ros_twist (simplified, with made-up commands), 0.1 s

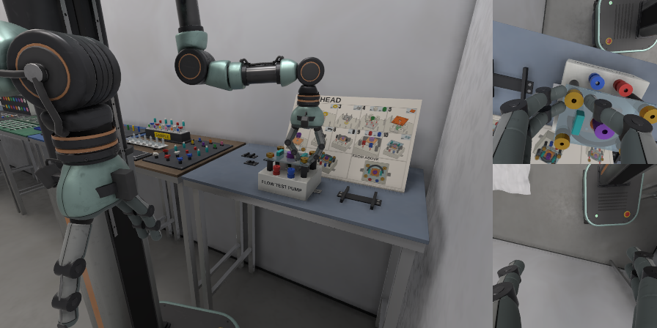R 182 -290 137, 0 0 -100, 0 100 0, 126, tips 0 -75 146, 12 74 147, -12 74 147. L 406 223 124, 0 0 -100, -99 12 0, 21, tips 0 20 145, 12 -18 146, -12 -19 146. Base. Camera 412 -512 374, -22 91 -35, 97 23 -2

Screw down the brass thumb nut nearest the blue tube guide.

right_twist: {linear: {x: 0.000, y: 0.000, z: 0.000}, angular: {x: 0.00, y: 0.00, z: 0.00}}
right_gripper: {position: 0.126}
right_thumb: {thumb_x: 0.000, thumb_y: 0.000, thumb_z: 0.000}
right_index: {index_x: 0.000, index_y: 0.000, index_z: 0.000}
right_middle: {middle_x: 0.000, middle_y: 0.000, middle_z: 0.000}
left_twist: {linear: {x: 0.000, y: -0.004, z: -0.003}, angular: {x: 0.01, y: 0.00, z: 2.14}}
left_gripper: {position: 0.025}
left_thumb: {thumb_x: 0.000, thumb_y: 0.009, thumb_z: -0.002}
left_index: {index_x: 0.000, index_y: 0.000, index_z: 0.000}
left_middle: {middle_x: 0.000, middle_y: 0.000, middle_z: 0.000}
cmd_vel: {linear: {x: 0.000, y: 0.000}, angular: {z: 0.00}}
